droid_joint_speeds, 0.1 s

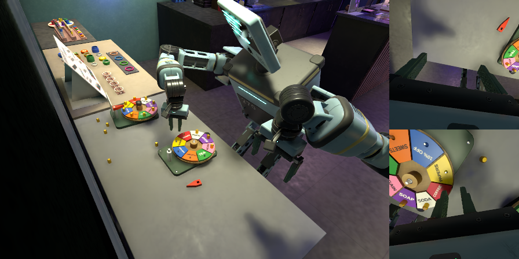R joints 134 32 -95 102 -80 89 24, 505 -126 95, -1 0 -100, 72 -70 -1, 27. L joints 152 59 -88 103 -68 112 -131, 457 328 266, 0 0 -100, 0 -100 0, 110. Torso joints 318. Base. Camera 892 523 740, -46 -60 -65, -82 58 5

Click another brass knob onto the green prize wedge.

[-0.12, -0.14, -0.18, -0.83, -0.09, -0.14, -0.79, 0.76, -0.03, 0.01, -0.01, 0.03, -0.01, -0.03, 0.00, 0.00, 0.015, 0.000, 0.000, 0.00]
